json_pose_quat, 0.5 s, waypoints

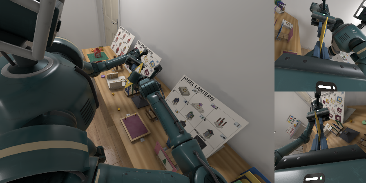R 373 159 352, 14 93 -34, 81 -30 -51, 5. L 382 212 335, -37 -93 -3, -80 30 51, 4. Base. Camera 164 -336 714, 31 69 -66, 93 -35 7
{"right": {"position": [0.373, 0.159, 0.352], "rotation": [0.483, -0.744, -0.341, -0.312], "gripper": 0.005}, "left": {"position": [0.382, 0.212, 0.335], "rotation": [0.659, 0.546, -0.466, 0.225], "gripper": 0.004}, "base": [0.000, 0.000, 0.000]}

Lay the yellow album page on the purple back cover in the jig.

{"right": {"position": [0.373, 0.158, 0.352], "rotation": [0.478, -0.746, -0.342, -0.312], "gripper": 0.000}, "left": {"gripper": 0.022}, "base": [-0.001, 0.000, 0.000]}
